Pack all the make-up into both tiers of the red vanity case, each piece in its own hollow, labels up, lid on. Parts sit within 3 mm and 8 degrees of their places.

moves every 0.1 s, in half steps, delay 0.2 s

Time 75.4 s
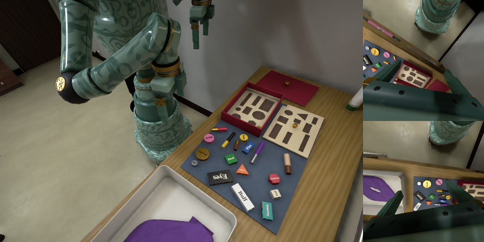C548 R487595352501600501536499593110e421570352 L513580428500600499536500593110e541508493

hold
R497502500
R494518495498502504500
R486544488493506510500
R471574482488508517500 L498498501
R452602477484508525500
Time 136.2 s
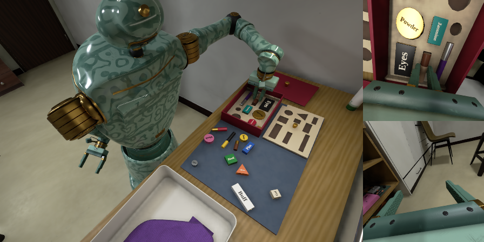C548 R354717364467528410407506536110e377637380 L579650415500600500421500562018e554587482

hold
L498500501
hold
hold
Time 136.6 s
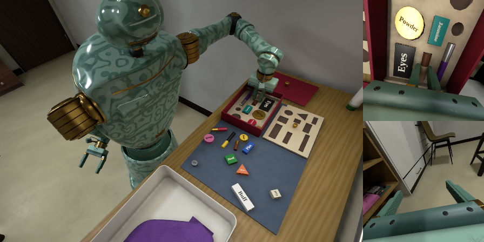C548 R354717364467528410407506536110e377637380 L579651415500600500421500562018e554587482

hold
L500498500500500500510
L500498500500500500508
hold
L500500500
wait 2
L500490500
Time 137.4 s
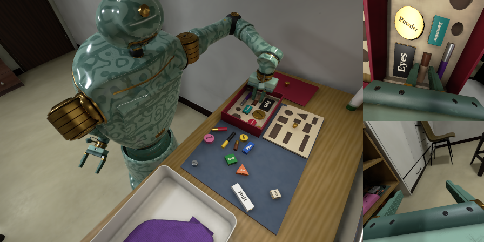C548 R354717364467528410407506536110e377637380 L579651415500600500421500562026e554587482

L498474501
L497452500
L499432498
L500430500
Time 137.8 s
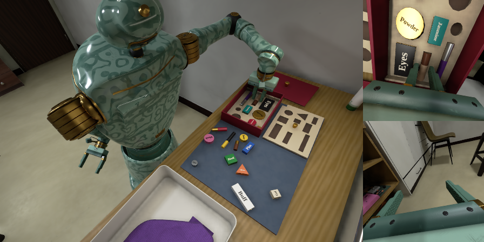C548 R354717364467528410407506536110e377637380 L579648415500600500421500562026e553586482

L500448500
L500472500
L500488500500500500500
hold
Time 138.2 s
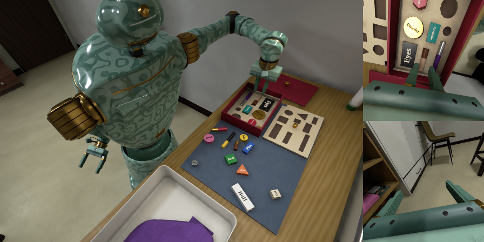C548 R354717364467528410407506536110e377637380 L579636415500600500421500562026e553585482

hold
hold
B497498500
B489491500
B479484500
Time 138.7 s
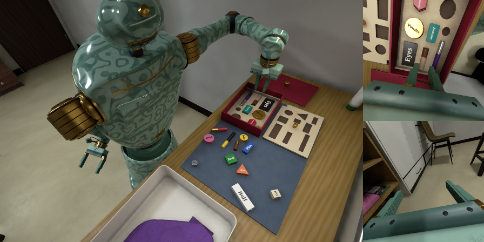C548 R354717364467528410407506536110e377637380 L579635415500600499421501562026e553585483

B475481500
B480485500
B490492500
hold
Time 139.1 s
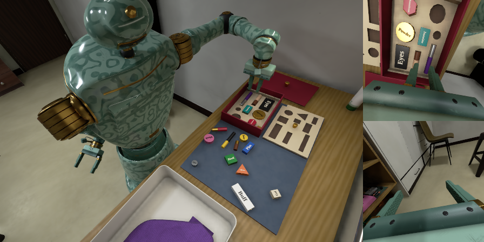C548 R345717364467528410407506536110e368637381 L570635415500600500421500562026e544585483

hold
hold
hold
hold
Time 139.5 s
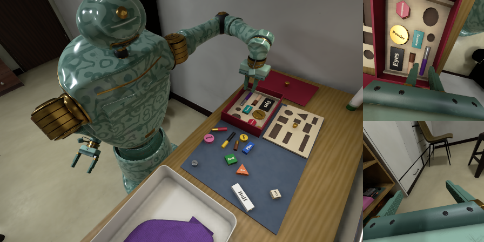C548 R342717365467528410407506535110e365637381 L567635416500600500421500562026e541585483

L499500498500500500529
L489496489
L474496472
L453498448
L434502430
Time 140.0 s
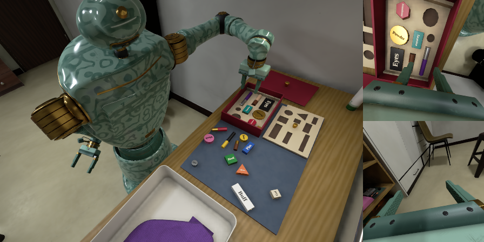C548 R342717365467528410407506536110e365637381 L566635415500600500421500562055e542585483

L425504419
L423506416
L421508417
L420510415e552494400
